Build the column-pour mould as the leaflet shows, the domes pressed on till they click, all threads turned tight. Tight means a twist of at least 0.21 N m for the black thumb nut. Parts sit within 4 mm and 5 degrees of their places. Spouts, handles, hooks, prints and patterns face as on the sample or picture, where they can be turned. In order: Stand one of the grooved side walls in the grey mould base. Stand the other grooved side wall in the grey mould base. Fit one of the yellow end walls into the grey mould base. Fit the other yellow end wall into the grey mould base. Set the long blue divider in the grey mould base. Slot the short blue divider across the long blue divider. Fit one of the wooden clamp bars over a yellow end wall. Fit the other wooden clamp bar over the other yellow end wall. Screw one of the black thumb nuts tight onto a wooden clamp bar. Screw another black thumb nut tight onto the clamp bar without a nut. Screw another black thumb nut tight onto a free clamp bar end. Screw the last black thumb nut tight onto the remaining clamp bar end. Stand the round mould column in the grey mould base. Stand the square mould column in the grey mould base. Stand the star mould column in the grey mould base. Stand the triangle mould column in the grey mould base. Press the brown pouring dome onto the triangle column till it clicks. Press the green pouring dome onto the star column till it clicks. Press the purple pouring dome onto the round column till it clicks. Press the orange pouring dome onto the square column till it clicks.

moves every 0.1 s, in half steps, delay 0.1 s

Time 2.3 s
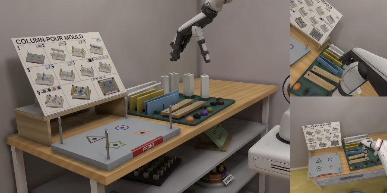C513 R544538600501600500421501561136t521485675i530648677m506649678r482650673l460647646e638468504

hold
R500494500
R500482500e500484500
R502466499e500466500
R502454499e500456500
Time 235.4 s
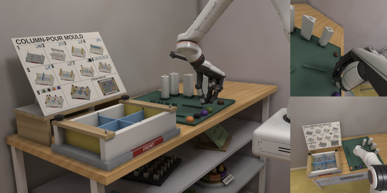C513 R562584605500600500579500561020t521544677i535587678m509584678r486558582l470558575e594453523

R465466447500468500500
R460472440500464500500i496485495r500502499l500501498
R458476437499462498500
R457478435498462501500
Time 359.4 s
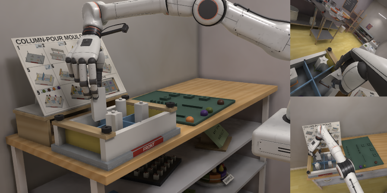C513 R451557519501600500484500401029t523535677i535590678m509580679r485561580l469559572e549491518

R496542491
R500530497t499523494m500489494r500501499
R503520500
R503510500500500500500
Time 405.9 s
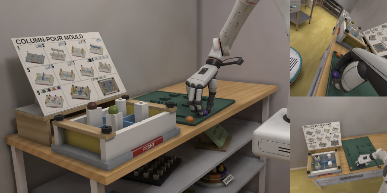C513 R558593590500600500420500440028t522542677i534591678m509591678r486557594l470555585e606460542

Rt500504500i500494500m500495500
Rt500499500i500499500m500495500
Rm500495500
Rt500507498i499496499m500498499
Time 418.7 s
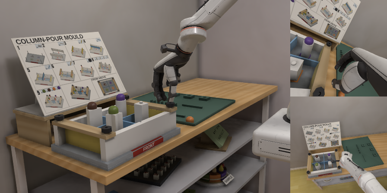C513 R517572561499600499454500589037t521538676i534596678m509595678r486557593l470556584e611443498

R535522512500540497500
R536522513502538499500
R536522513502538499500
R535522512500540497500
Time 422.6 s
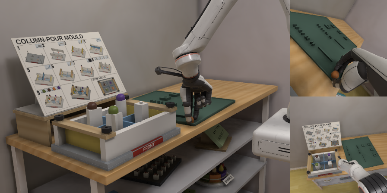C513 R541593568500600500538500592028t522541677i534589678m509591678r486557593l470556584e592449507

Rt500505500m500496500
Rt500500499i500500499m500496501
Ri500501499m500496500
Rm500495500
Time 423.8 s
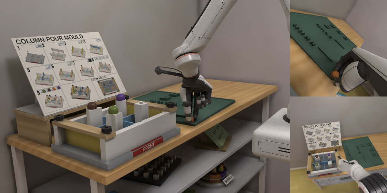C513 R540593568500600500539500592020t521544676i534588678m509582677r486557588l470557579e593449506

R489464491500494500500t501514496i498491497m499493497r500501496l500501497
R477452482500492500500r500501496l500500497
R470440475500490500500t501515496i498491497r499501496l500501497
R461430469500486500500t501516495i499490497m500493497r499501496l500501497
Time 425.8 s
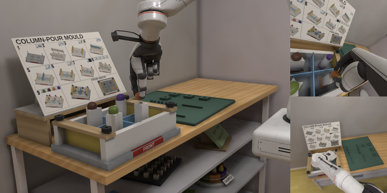C513 R491558531501600500480500598018t521545676i534587678m509581678r485561579l469560572e595447494

R503498500
hold
R504500499
R507502500
R509502499
R509502499
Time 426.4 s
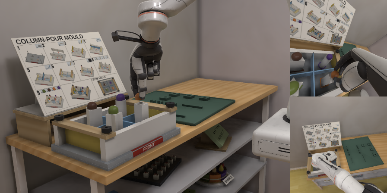C513 R492558531500600500481500598018t521545676i534587678m509581678r485561579l469560572e596447493

R509502499
hold
hold
hold
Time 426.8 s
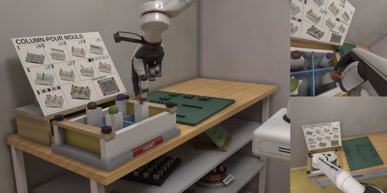C513 R493559531500600500481500598018t521545676i534587678m509581678r485561579l469560572e596447493

R501500502
R502504503
R502508503
R504508502
R503508500
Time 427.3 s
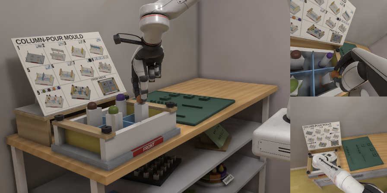C513 R493561531500600500480500598018t521545676i534587678m509581678r485561579l469560572e595447494

R503508500
R503510500
R503506500
hold
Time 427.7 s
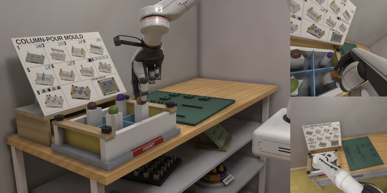C513 R493562531500600500481500598018t521545676i534587678m509581677r485561579l469560572e595447494

hold
R503512500t504531489i496483494m499487494
R503520500t505534487i496481493m499486493
R503526500t505535487
R504532502t505535487i497482494m500484492
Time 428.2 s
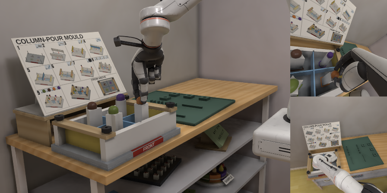C513 R493562531500600500480500598018t520545676i534586678m508581677r485561579l469560572e594447494

R506536501
R506538501499500498500
hold
hold
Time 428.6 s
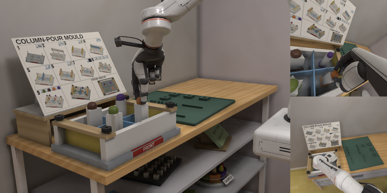C513 R493562531499600501480499598018t521544676i534586678m509581677r485561579l469560572e594447494

R503528500
R503518500
R503508500
R503498500
R503490500
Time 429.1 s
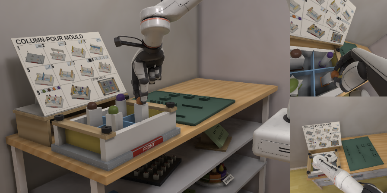C513 R493562531500600500480500598018t521545676i534587678m509581677r485561579l469560572e595447493

R503484500
hold
hold
hold
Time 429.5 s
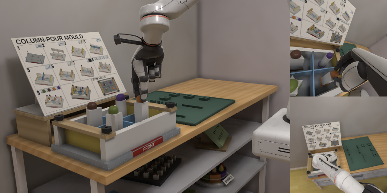C513 R493560531500600500480500598018t522545676i534587678m509581678r485561579l469560572e596447493

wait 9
R503502500498498501500
R503506500
R503508500500496500500
R503506500
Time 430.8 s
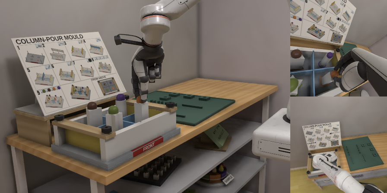C513 R493561531500600500479500598018t522545676i534587678m509581678r485561579l469560572e596447494

R503504500
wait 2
Rt501518495i498491497m499491496
Rt500499500i500499500m500499500
Ri500501500m500501500
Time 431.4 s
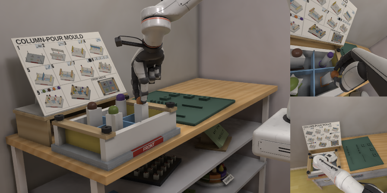C513 R493562531500600500478500598019t521544676i534587678m509581678r485561579l469560572e595447493

Rt500499500i500502500m500502500
Rt500499500i500503500m500503500
Rt500498500i500503500m500504500
Rt500493500i499508500m500514500r500500504l501497503
Rt500493500i499506500m500512500r500498505l501497505
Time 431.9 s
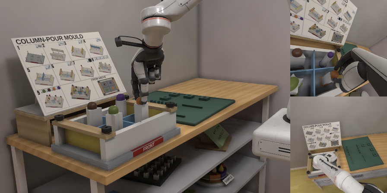C513 R493562531500600500478500598026t521541676i535591678m509585677r485561580l469559572e595447494

Ri499503500r500497510l501497508
Rt500501500m500502500l501499506
R503496500r500500505
R503490500r500500503l501500502
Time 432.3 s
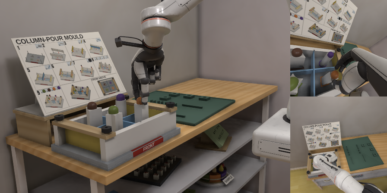C513 R493562531500600500478500598038t521536676i534595678m509596677r486558589l469556581e595447494

R503478500r500500503l500500503
R503468500
R503458500r500499502l500500502
R503450500500498500500
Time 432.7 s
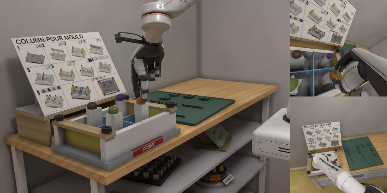C513 R493557531500600500478500598037t521538676i533595678m509596677r486558593l469556584e598446493

R501446502l501500501
R503452500
R503464500
R503476500
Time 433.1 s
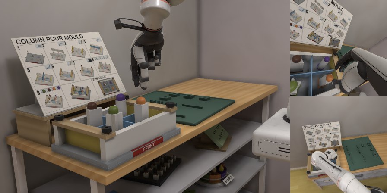C513 R493547531500600500477500597037t521538676i533595678m509596677r486557593l470556584e602445493

R503488500
R503494500
hold
hold
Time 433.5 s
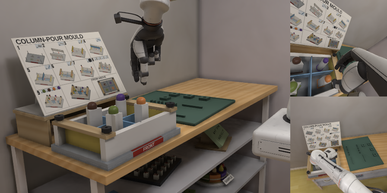C513 R493545531500600500477500597037t521538676i533595678m509596677r486557593l470556585e603445493

hold
hold
hold
hold
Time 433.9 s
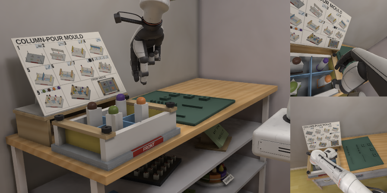C513 R493545531500600500477500597037t521538676i533595678m509596677r486557593l470556585e603445493

hold
hold
hold
hold
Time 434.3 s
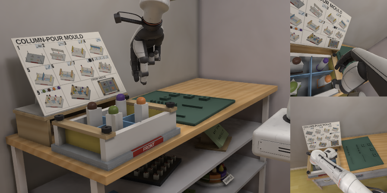C513 R493545531500600500477500597037t521538676i533595678m509596677r486557593l470556585e603445493

done
